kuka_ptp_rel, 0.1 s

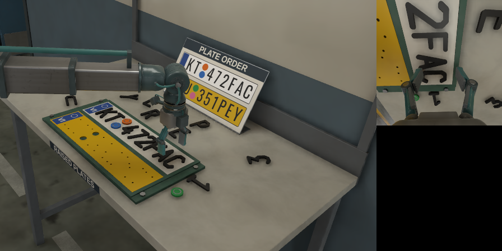R joints 34 89 148 147 0 -89 -125, 675 -426 38, 0 0 -100, 100 1 0, 73. Torso joints 662. Camera -6 -1157 710, 61 60 -51, 73 -68 7

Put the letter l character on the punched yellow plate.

PTP_REL {A1 -1.97, A2 0.03, A3 -0.5, A4 -0.5, A5 -0.03, A6 -0.01, A7 1.45}
GRIP(82.7)
